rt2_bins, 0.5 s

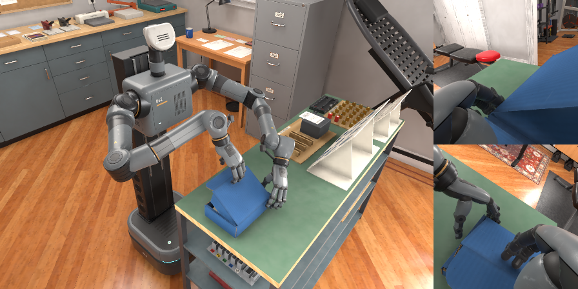R 534 -70 1020, -25 12 -96, 97 -4 -26, 69, tips 17 4 123, 27 89 125, 6 89 124, -16 90 121. L 655 14 895, -23 -42 -88, -82 57 -5, 85, tips 17 4 124, 28 -97 124, 6 -98 125, -17 -97 121. Base. Camera 1074 -770 1786, -53 61 -59, 75 67 1

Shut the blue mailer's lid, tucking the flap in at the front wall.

0 148 128 104 126 73 128 70 128 128 128 128 128 128 128 129 128 128 128 129 128 128 128 128 128 127 29 128 128 128 128 128 128 128 128 128 128 128 128 128 128 128
